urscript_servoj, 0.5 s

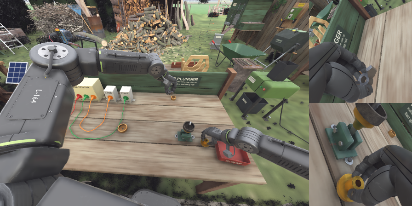R joints 69 68 -94 122 59 -38 18, 442 -183 44, 1 2 -100, 69 72 2, 16, tips 13 22 104, 21 50 105, 5 52 105, -9 35 47, -18 35 43. L joints 110 31 -112 91 93 -43 23, 590 51 212, 0 0 -100, -77 64 0, 14, tips 13 -24 104, 20 -51 105, 5 -50 105, -9 -36 47, -18 -35 43. Torso joints 717. Base. Camera 133 19 571, 69 18 -70, 25 -97 0
servoj([1.2115, 1.1793, -1.6403, 2.1270, 1.0359, -0.6585, 0.3092]) # right
rq_move(203) # right
set_thumb([0.013, 0.022, 0.104]) # right
set_index([0.021, 0.050, 0.105]) # right
set_middle([0.005, 0.052, 0.105]) # right
set_ring([-0.009, 0.035, 0.047]) # right
set_little([-0.018, 0.035, 0.043]) # right
servoj([1.9190, 0.5377, -1.9632, 1.5969, 1.6253, -0.7483, 0.3973]) # left
rq_move(211) # left
set_thumb([0.013, -0.024, 0.104]) # left
set_index([0.020, -0.051, 0.105]) # left
set_middle([0.005, -0.050, 0.105]) # left
set_ring([-0.009, -0.036, 0.047]) # left
set_little([-0.018, -0.035, 0.043]) # left
set_torso([0.717])
set_base([0.000, 0.000, 0.0000])

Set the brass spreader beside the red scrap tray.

servoj([1.1826, 1.1724, -1.6671, 2.0970, 0.9918, -0.6128, 0.3167]) # right
rq_move(192) # right
set_thumb([0.013, 0.021, 0.104]) # right
set_index([0.021, 0.053, 0.105]) # right
set_middle([0.005, 0.054, 0.105]) # right
servoj([1.9194, 0.5372, -1.9626, 1.5956, 1.6267, -0.7493, 0.3960]) # left
rq_move(255) # left
set_thumb([0.014, -0.034, 0.102]) # left
set_index([0.019, -0.045, 0.104]) # left
set_middle([0.005, -0.046, 0.104]) # left
set_ring([-0.009, -0.037, 0.047]) # left
set_base([0.000, 0.000, -0.0001])
